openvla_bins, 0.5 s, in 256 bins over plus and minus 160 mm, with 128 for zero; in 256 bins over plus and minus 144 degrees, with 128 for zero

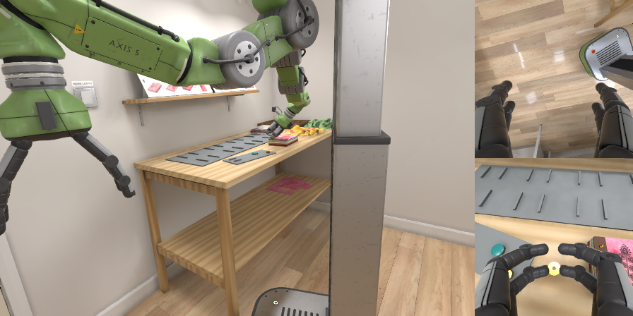R 179 -119 1386, -54 68 51, 48 -25 84, 12, tips 18 -14 131, 18 14 131, -18 15 131, -18 -15 131. L -233 59 353, 7 96 26, 79 -21 57, 126, tips 18 74 147, 18 -74 147, -18 -74 147, -18 74 147. Base. Camera 324, -7 -96 -25

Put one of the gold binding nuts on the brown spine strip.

154 114 190 129 135 130 25 128 128 128 128 128 128 128 127 128 128 129 127 128 128 128 128 128 128 255 128 128 128 128 128 128 128 128 128 128 128 128 128 128 128
